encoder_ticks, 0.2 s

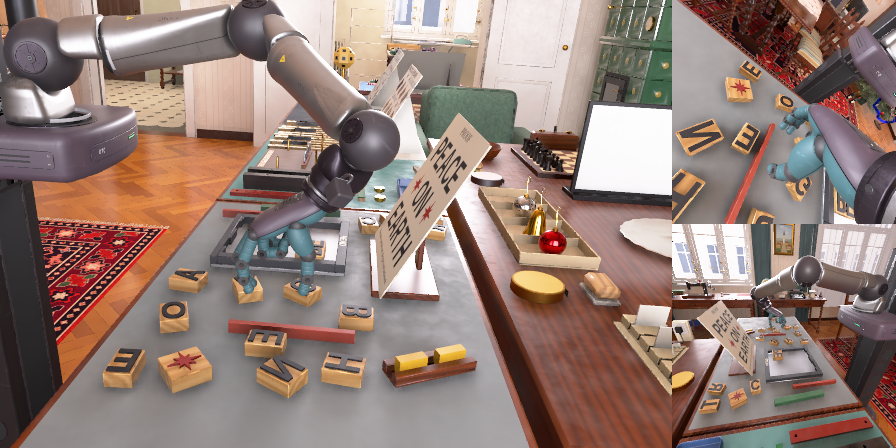R joints -8 80 -65 68 43 95 131, 481 -230 78, 0 1 -100, -100 4 0, 59, tips 15 10 125, 24 84 125, 6 83 126, -10 40 66, -22 39 60. Torso joints 727. Base. Camera 579 -901 434, -3 93 -36, 100 5 5
1957,2963,1310,2825,2534,3130,3535,59,15,10,125,24,84,125,6,83,126,-10,40,66,-22,39,60,727,0,0,2048

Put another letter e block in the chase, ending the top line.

2030,2999,1310,2768,2536,3118,3521,59,15,9,125,23,84,125,6,84,126,-10,40,65,-21,39,60,728,0,0,2048
